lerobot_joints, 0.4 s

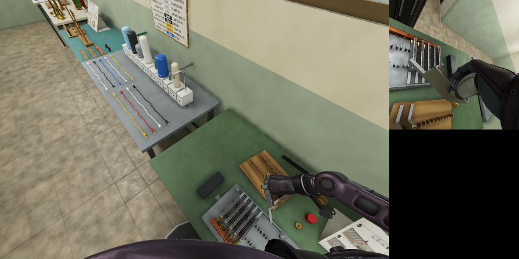R joints -22 77 -16 117 92 -41 -83, 294 -277 198, 21 -8 -97, -1 100 -8, 5, tips 14 33 103, 18 50 104, 4 50 103, -9 34 55, -18 32 50. Torso joints 903. Base. Camera 123 1 795, 59 4 -80, 6 -100 0
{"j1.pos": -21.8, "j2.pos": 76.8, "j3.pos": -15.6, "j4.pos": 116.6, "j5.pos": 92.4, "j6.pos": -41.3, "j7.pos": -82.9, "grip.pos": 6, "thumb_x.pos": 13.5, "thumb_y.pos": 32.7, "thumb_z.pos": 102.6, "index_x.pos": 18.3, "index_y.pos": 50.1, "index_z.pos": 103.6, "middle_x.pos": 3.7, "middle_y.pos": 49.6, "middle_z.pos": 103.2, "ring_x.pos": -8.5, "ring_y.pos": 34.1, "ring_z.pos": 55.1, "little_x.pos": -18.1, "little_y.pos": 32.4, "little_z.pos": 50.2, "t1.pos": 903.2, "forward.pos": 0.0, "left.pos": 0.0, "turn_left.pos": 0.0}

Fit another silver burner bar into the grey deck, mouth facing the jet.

{"j1.pos": -0.1, "j2.pos": 62.0, "j3.pos": -31.4, "j4.pos": 120.3, "j5.pos": 84.8, "j6.pos": -69.2, "j7.pos": -101.5, "grip.pos": 0, "thumb_x.pos": 14.3, "thumb_y.pos": 43.1, "thumb_z.pos": 98.3, "index_x.pos": 18.3, "index_y.pos": 44.6, "index_z.pos": 101.7, "middle_x.pos": 3.7, "middle_y.pos": 45.4, "middle_z.pos": 101.6, "ring_x.pos": -8.6, "ring_y.pos": 34.2, "ring_z.pos": 55.0, "little_x.pos": -17.6, "little_y.pos": 32.3, "little_z.pos": 50.5, "t1.pos": 903.1, "forward.pos": 0.0, "left.pos": 0.0, "turn_left.pos": 0.0}
